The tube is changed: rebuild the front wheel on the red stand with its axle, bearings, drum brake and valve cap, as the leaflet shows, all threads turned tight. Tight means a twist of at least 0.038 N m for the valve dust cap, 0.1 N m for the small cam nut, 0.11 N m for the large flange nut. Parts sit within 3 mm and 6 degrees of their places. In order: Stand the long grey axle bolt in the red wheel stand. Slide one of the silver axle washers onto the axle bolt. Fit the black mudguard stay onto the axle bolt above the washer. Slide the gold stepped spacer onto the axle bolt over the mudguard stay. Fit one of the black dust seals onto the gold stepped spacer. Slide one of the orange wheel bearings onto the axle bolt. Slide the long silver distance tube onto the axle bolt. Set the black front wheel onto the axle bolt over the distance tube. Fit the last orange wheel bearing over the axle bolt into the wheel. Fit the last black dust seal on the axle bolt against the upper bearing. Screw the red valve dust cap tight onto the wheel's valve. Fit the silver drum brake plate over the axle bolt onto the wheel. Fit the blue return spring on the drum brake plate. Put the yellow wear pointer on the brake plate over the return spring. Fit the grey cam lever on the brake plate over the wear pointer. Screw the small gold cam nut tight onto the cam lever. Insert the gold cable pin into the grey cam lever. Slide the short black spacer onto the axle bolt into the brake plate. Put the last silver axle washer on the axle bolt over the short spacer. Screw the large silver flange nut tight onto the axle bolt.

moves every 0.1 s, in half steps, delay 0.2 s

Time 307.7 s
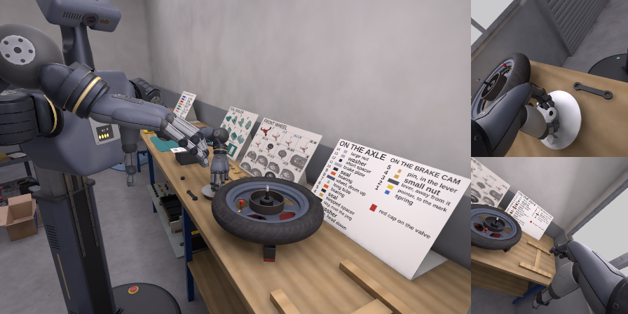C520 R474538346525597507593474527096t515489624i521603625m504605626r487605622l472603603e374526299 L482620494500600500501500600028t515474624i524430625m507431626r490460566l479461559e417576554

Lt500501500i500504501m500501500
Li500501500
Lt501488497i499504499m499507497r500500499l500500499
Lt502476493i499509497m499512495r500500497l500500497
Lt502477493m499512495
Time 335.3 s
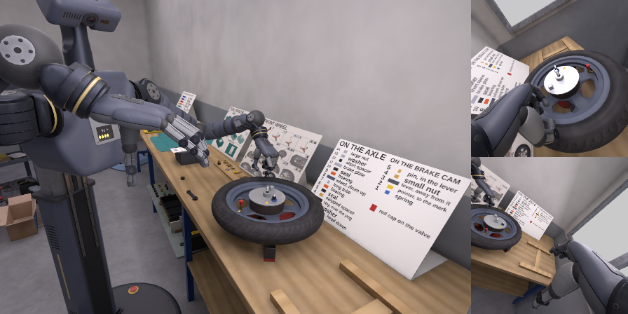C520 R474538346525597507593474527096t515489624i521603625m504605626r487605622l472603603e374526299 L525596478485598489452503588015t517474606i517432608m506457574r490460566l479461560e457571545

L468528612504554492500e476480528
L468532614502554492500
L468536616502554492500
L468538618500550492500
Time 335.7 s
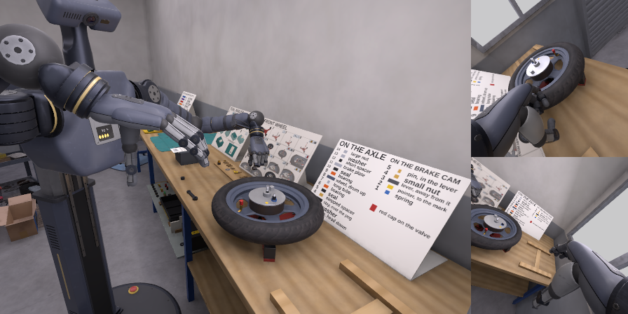C520 R474538346525597507593474527096t515489624i521603625m504605626r487605622l472603603e374526299 L518603506491599496496503600015t517474606i517432608m506457574r490460566l479461560e450566552

L468544618500546492500
L468548616500542494500
L468550610500538496500
L472548600500532496500e500480510
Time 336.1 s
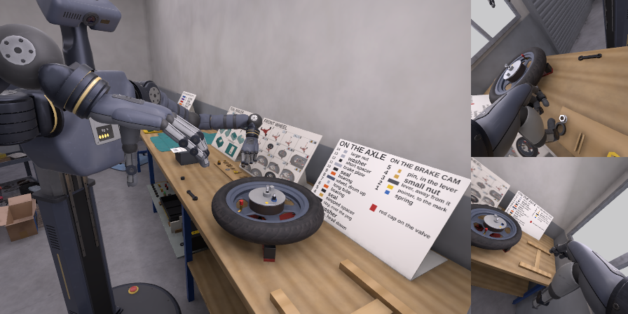C520 R474538346525597507593474527096t515489624i521603625m504605626r487605622l472603603e374526299 L512610528496600497527504596015t517474606i517432608m506457574r490460566l479461560e447562556

L478542580502524498500e504476508
L484530556502516498500e506486504
L490518532
L494508514
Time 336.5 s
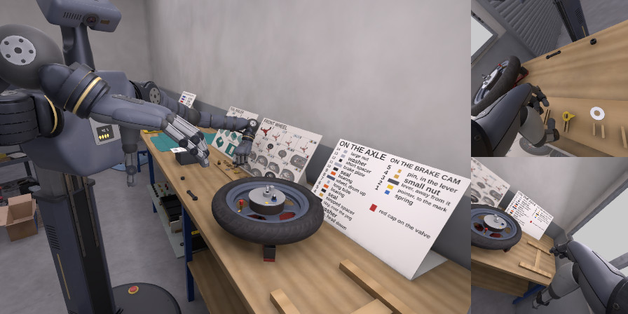C520 R474538346525597507593474527096t515489624i521603625m504605626r487605622l472603603e374526299 L507619547499600497547503588015t517474606i517432608m506457574r490460566l479461560e447558558

hold
hold
L500500500500502500500
hold
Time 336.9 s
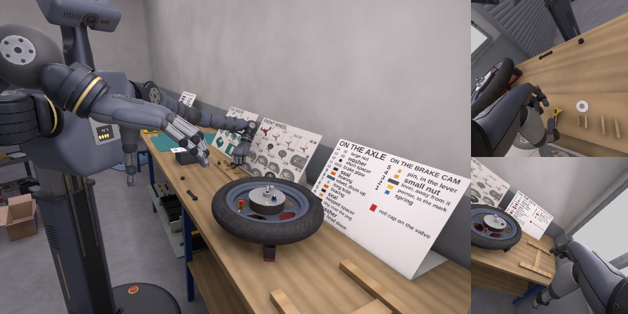C520 R474538346525597507593474527096t515489624i521603625m504605626r487605622l472603603e374526299 L506621550499600497549503587015t517474606i517432608m506457574r490460566l479461560e447558558

hold
L496510494
L492520488502498502500
L492524490
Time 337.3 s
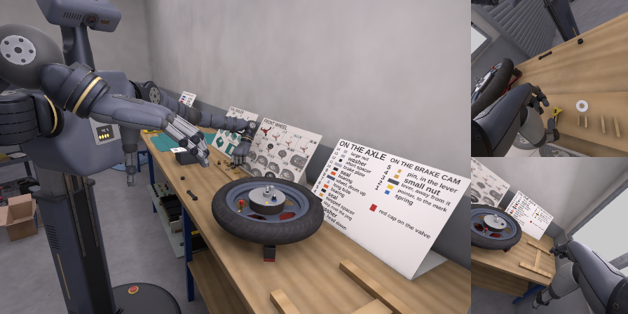C520 R474538346525597507593474527096t515489624i521603625m504605626r487605622l472603603e374526299 L505622550499600497549503587015t517474606i517432608m506457574r490460566l479461560e447559558

L496522492
L498520496
L500516500
L500510500
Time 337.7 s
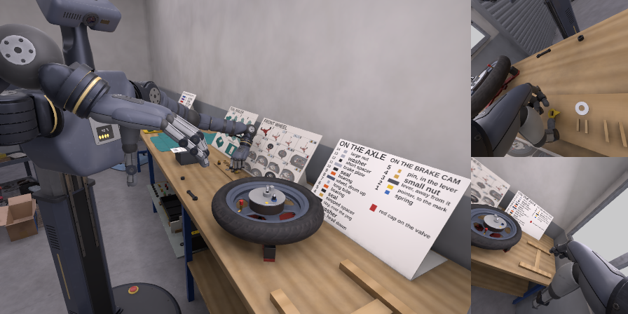C520 R474538346525597507593474527096t515489624i521603625m504605626r487605622l472603603e374526299 L504627548498600498549503587015t517474606i517432608m506457574r490460566l479461560e447561557

hold
Lt500496501i500504500
Li500505500
Li501505500
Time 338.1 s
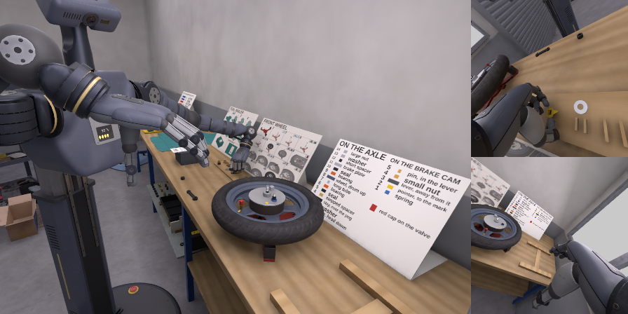C520 R474538346525597507593474527096t515489624i521603625m504605626r487605622l472603603e374526299 L504628548498600498549502587012t517473606i517434608m506457574r490460566l479461560e447561557

Lt501497500i501505500
Li501505500
Lt500497500i500505500
Lt500500499i500502499
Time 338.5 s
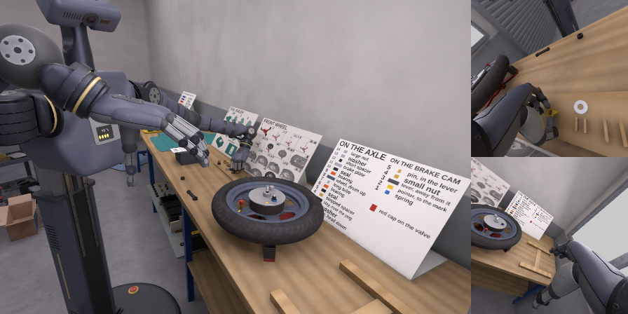C520 R474538346525597507593474527096t515489624i521603625m504605626r487605622l472603603e374526299 L504627548499600498549502587007t517470607i518439608m506457574r490460566l479461560e447561557

Lt500497498i500503497m500500497r500500497l500500498
Ll501500497
Lt501496499i501505498m500500497r500500497
Lm500500497r500500497l501499497
hold
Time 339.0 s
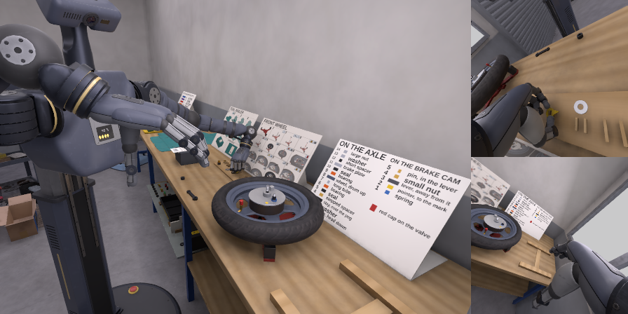C520 R474538346525597507593474527096t515489624i521603625m504605626r487605622l472603603e374526299 L504628548498600498549502587007t517469606i518438608m506457571r490460563l479461557e447561557

Lm500500497r500500497l500500498
L500500500m500500497r500500497l500500498
L500486500
L500468496500498500500m500499498r500499498l500499498
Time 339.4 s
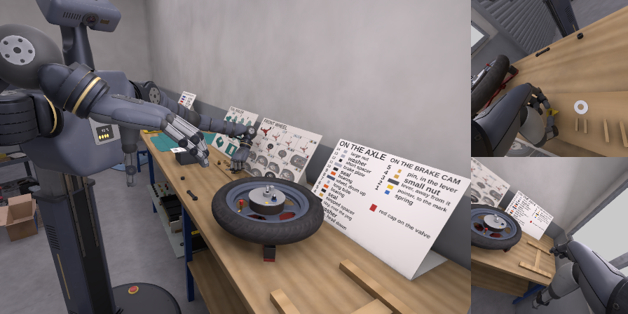C520 R474538346525597507593474527096t515489624i521603625m504605626r487605622l472603603e374526299 L504627548498600498549502587007t518469607i518439608m506457567r490460560l479460554e447561557

L506460476500492500500
L514462454500482500500
L522462424500470500500t499497498m500500499r500498499
L528456402500460500500
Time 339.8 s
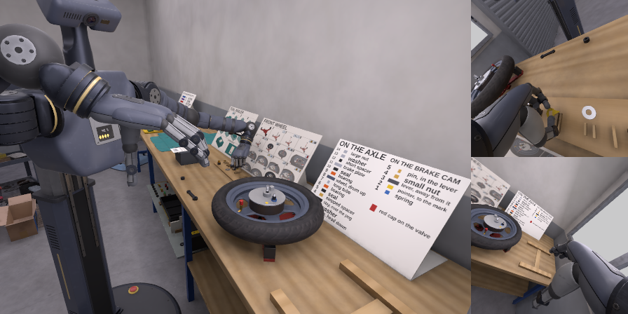C520 R474538346525597507593474527096t515489624i521603625m504605626r487605622l472603603e374526299 L507619541499600498540502592007t518470607i518439608m506456565r490459558l478459552e445559559

L532452388498454500500
L534450384498452500500e498504498
L534450382498452498500
L534450382498452498500
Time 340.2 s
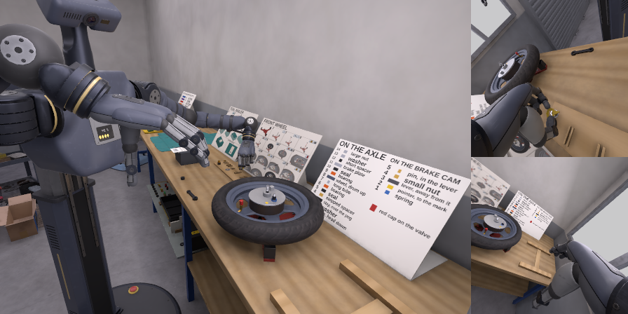C520 R474538346525597507593474527096t515489624i521603625m504605626r487605622l472603603e374526299 L513610520499600498511502599007t517470607i518439608m506456565r490457557l478459552e443560559

L536450382498452500500
L536450382498452498500
L536452382498452498500
L536454380498452498500
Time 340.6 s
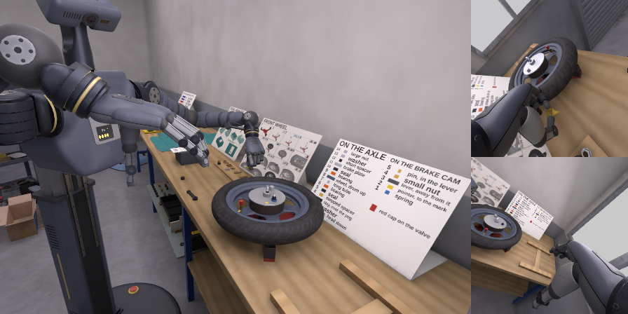C520 R474538346525597507593474527096t515489624i521603625m504605626r487605622l472603603e374526299 L520599494500600498476502597007t517470607i518439608m506456565r490457557l478459552e449562556

L538460378500456498500
L538468376500458498500
L538482374500462498500
L538494374500466498500
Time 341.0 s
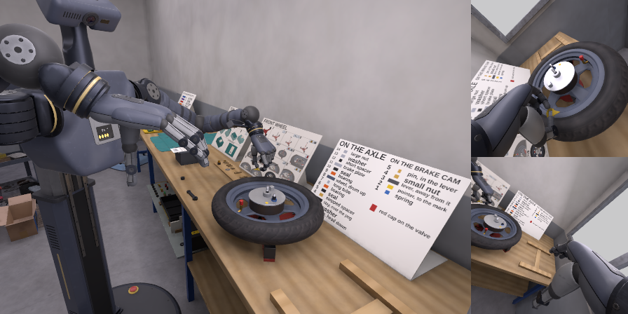C520 R474538346525597507593474527096t515489624i521603625m504605626r487605622l472603603e374526299 L528591468501600498445502584007t517470607i518439608m506456565r490457557l478459552e463568542

L536504382500472498500
L532510394500478498500
L524512420500486498500
L516510448500492498500
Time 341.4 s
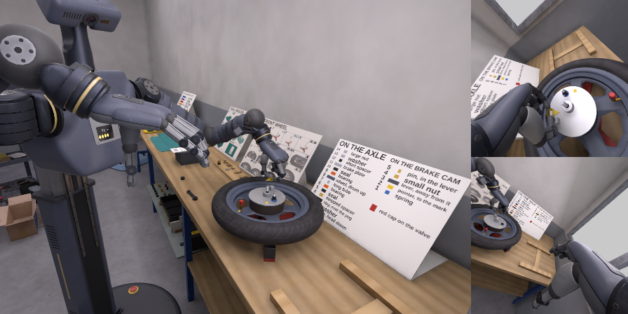C520 R474538346525597507593474527096t515489624i521603625m504605626r487605622l472603603e374526299 L536591442501600498429502570007t517470607i518439608m506456565r490457557l478459552e475575520

L508506476500496498500
L502502494500498498500
hold
hold
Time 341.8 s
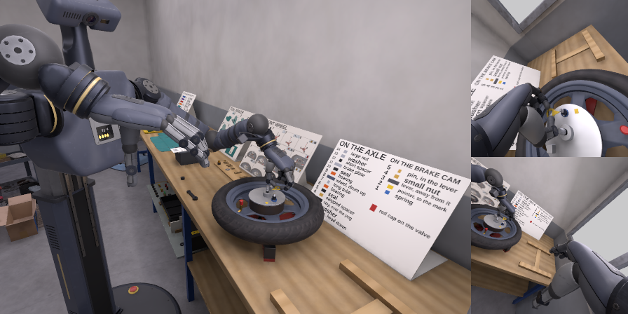C520 R474538346525597507593474527096t515489624i521603625m504605626r487605622l472603603e374526299 L538592435502600498426503567007t517470607i518439608m506456565r490457557l478459552e478576514

L492504490500500504500
L484508480500500508500
L484508482500500508500
L490506490500500506500
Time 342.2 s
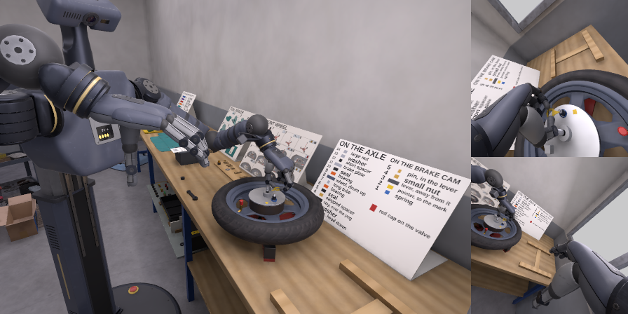C520 R474538346525597507593474527096t515489624i521603625m504605626r487605622l472603603e374526299 L536594433498600498426500567007t517470607i518439608m506456565r490457557l478459552e478576512

L496506496
L498508498
L500510500
L500510500
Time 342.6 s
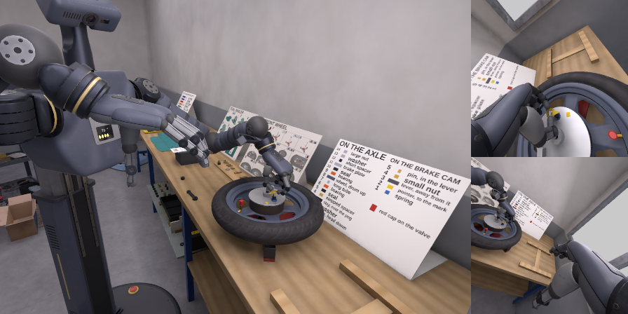C520 R474538346525597507593474527096t515489624i521603625m504605626r487605622l472603603e374526299 L535595432496600498426499567007t517470607i518439608m506456565r490457557l478459552e478577511

L500512500
L500512500
L500512502
L500510502
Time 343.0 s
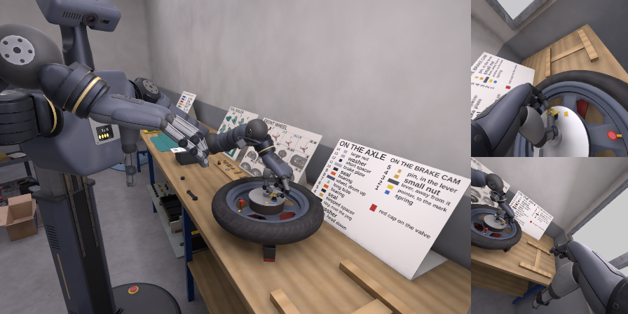C520 R474538346525597507593474527096t515489624i521603625m504605626r487605622l472603603e374526299 L534597432496600498426499567007t518470607i518439608m506456565r490457557l478459552e477578511

L500506502
hold
hold
L502502500
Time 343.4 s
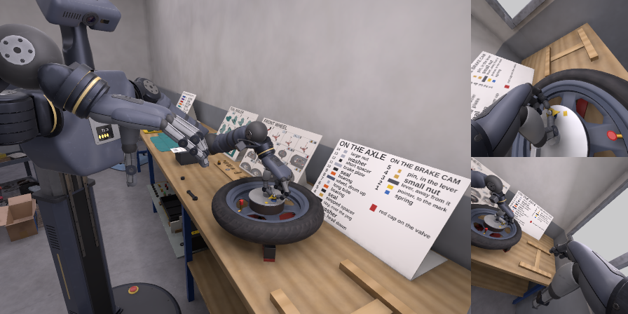C520 R474538346525597507593474527096t515489624i521603625m504605626r487605622l472603603e374526299 L534598432497600498426499567007t518470607i518439608m506456565r490457557l478459552e476578511

hold
hold
Li501504499
Lt500499499i500501499
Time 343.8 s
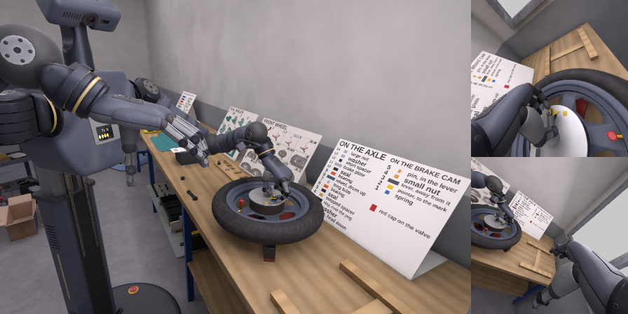C520 R474538346525597507593474527096t515489624i521603625m504605626r487605622l472603603e374526299 L534599432497600498426499567007t518470607i518439608m506456565r490457557l478459552e476578511

Lt500501500i500499500
Lt500503500i500498499
Lt500504501i500496500
Lt499505500i499495500
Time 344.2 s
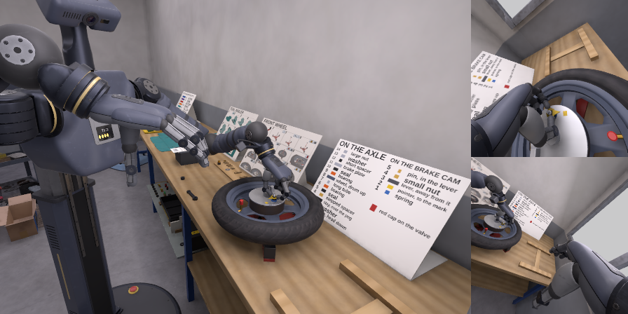C520 R474538346525597507593474527096t515489624i521603625m504605626r487605622l472603603e374526299 L535599432497600498426499567009t518471607i518438608m506456565r490457557l478459552e476578511

Lt499506500i499494500m500501504r500501502l500501503
Lt498505499m500500506r500503504l500501504
Lm500500506r500502506l500501503
Lm500500505l500500502
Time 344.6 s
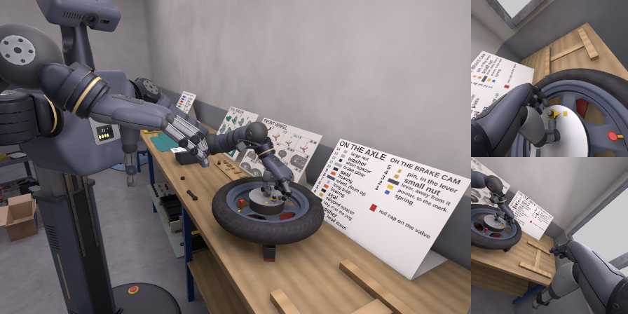C520 R474538346525597507593474527096t515489624i521603625m504605626r487605622l472603603e374526299 L535599432497600498426499567019t518477607i517431608m506457568r490459559l478460555e476578511

Lr500499503l500500502
Lm500500502r500500502
Lt499499500r500500502l501500502
Lm500500501
Lt499498500
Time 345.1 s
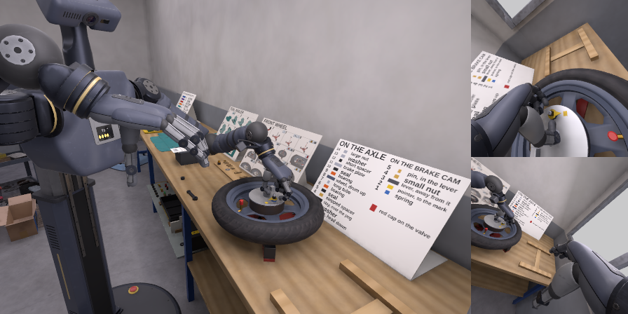C520 R474538346525597507593474527096t515489624i521603625m504605626r487605622l472603603e374526299 L535599432497600498426499567019t517478607i517431608m506456574r490460565l479460559e476578511

L500496502l500501501
L502478504
L504456508l500500501
L506436520498500498500t500499499
L502422538496502496500
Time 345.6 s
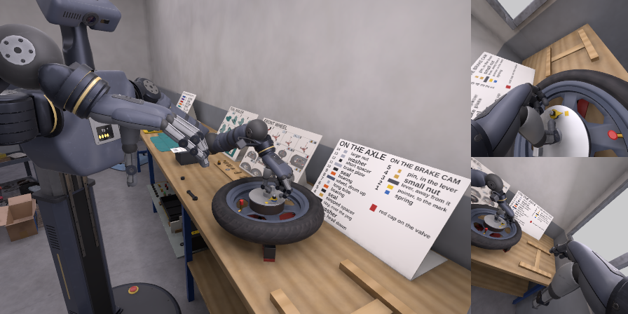C520 R474538346525597507593474527096t515489624i521603625m504605626r487605622l472603603e374526299 L535592433497600498426499567018t516476606i517431608m506457574r490460566l479461560e478577511

L478414558492506492500t501499500
L454412574490508486500
L440412580488508484500e464484586
L440412580488508484500e458480584
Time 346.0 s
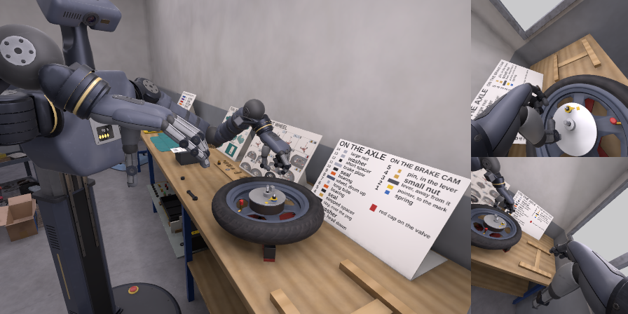C520 R474538346525597507593474527096t515489624i521603625m504605626r487605622l472603603e374526299 L531576444504600493428508569017t517476606i517431608m506457574r490460566l479461560e476571523

L444420574488508486500e456476578
L452430564490508488500
L464448548492506492500
L476464532494504496500
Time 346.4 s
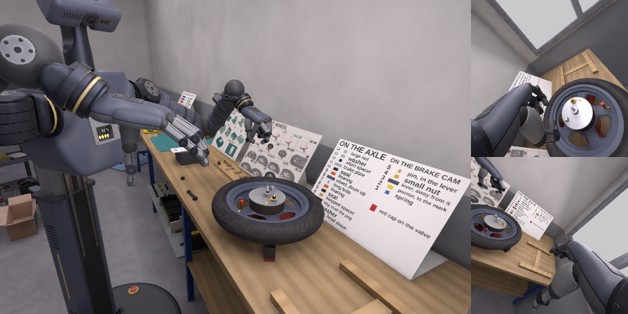C520 R474538346525597507593474527096t515489624i521603625m504605626r487605622l472603603e374526299 L519558460515597483434523572017t517475606i517431608m506457574r490460566l479461560e467567540

L488484516
hold
hold
hold
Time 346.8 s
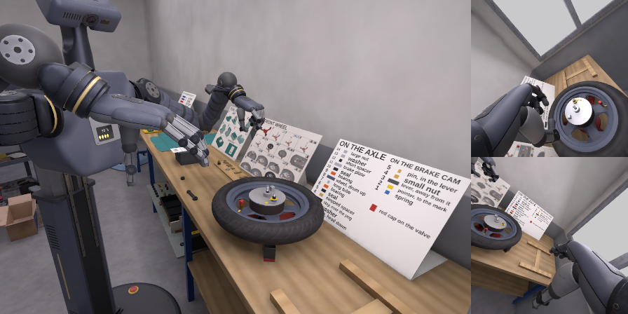C520 R474538346525597507593474527096t515489624i521603625m504605626r487605622l472603603e374526299 L516553464517597481436526572017t517475606i517431608m506457574r490460566l479461560e464565544

L500498500
R500490500e498484500 L500490500e500492500
R500476500e498470500 L500476500e498478500
R498462500e498460500 L500462500e498462500
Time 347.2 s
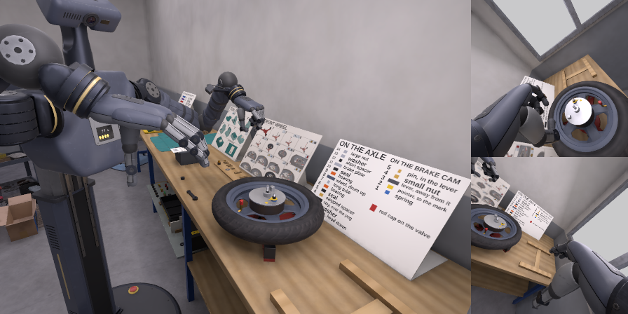C520 R474538346525597507593474528096t515489624i521603625m504605626r487605622l472603603e374525299 L516552464517597481436526572017t517475606i517431608m506457574r490460566l479461560e464564544

R498452500e500454500 L498452500e500454500
R500444500e504452500 L498444500e506450500
R500448500e504456500 L500448500e504452500
R500456500e500458500 L502456500e500458500
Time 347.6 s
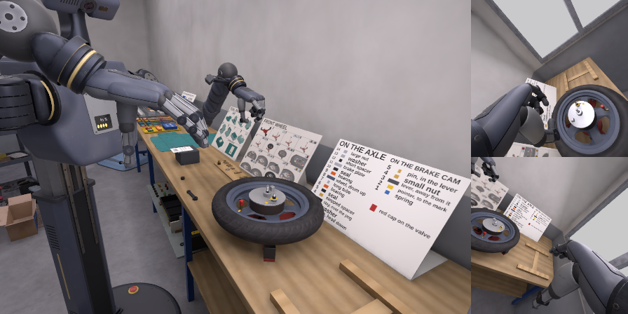C520 R474527346525597507593474528096t515489624i521603625m504605626r487605622l472603603e374515299 L516542464517597481436526572017t517475606i517431608m506457574r490460566l479461560e465554544

R500458500e500456500 L500458500e498458500
R500460500e498456500 L500460500e496458502
R500468500e496456500 L500468500e492462504
R498482500e496472500 L500482500e494478502
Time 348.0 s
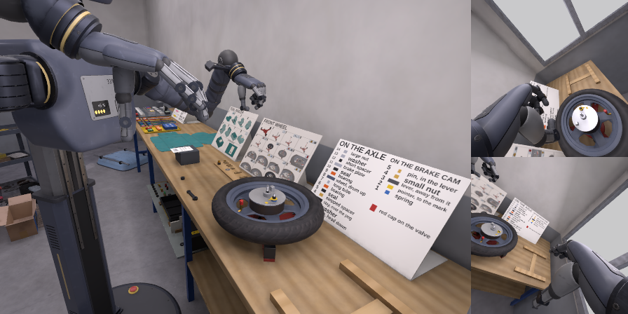C520 R474517346525597507593474527096t515489624i521603625m504605626r487605622l472603603e374506299 L516532464517597481436526572017t517475606i517431608m506457574r490460566l479461560e464544544

hold
R500500500
R502500500
hold
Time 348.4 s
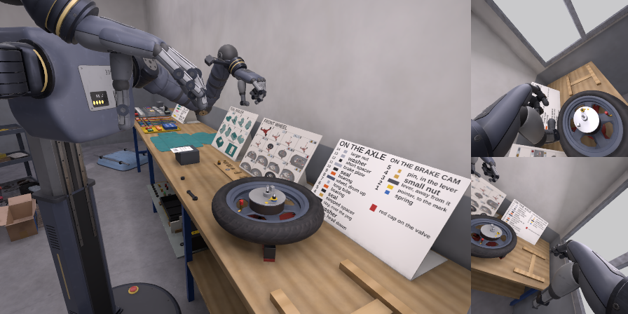C520 R474515346525597507593474527096t515489624i521603625m504605626r487605622l472603603e374502299 L516530464517597481436526572017t517475606i517431608m506457574r490460566l479461560e464542544

hold
L500502502
L502512506500494504500
L508530512500484510500
L512550520500474514500
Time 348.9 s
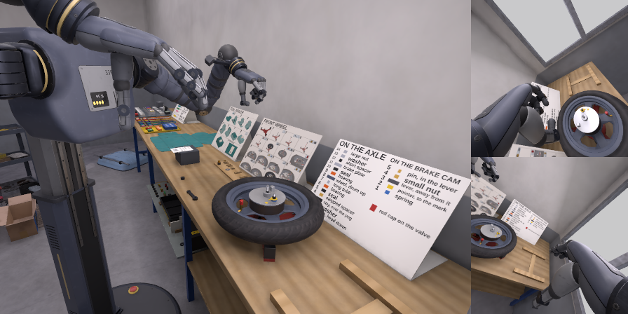C520 R474515346525597507593474527096t515489624i521603625m504605626r487605622l472603603e374502299 L516531464516597481435525572017t517475606i517431608m506457574r490460566l479461560e463542544

L514570530502464518500
L512584538502454522500
L508598548502446524500
L502608558504442522500
